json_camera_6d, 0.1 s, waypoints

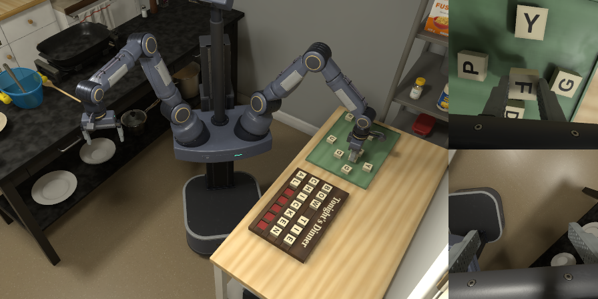R -446 -38 1490, 2 69 72, -99 10 -7, 110. L 568 27 1742, 2 69 72, -52 62 -59, 33. Base. Camera 1338, -2 -69 -72
{"right": {"position": [-0.446, -0.038, 1.490], "rotation": [0.121, 0.715, -0.689, -0.992, 0.100, -0.071], "gripper": 0.110}, "left": {"position": [0.568, 0.027, 1.742], "rotation": [0.857, 0.358, -0.371, -0.515, 0.624, -0.588], "gripper": 0.033}, "base": [0.000, 0.000, 0.000]}

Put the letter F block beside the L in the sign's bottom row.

{"right": {"position": [-0.447, -0.038, 1.491], "rotation": [0.121, 0.714, -0.690, -0.992, 0.100, -0.071], "gripper": 0.110}, "left": {"position": [0.507, 0.033, 1.697], "rotation": [0.963, 0.185, -0.196, -0.270, 0.697, -0.664], "gripper": 0.024}, "base": [0.000, 0.000, -0.001]}
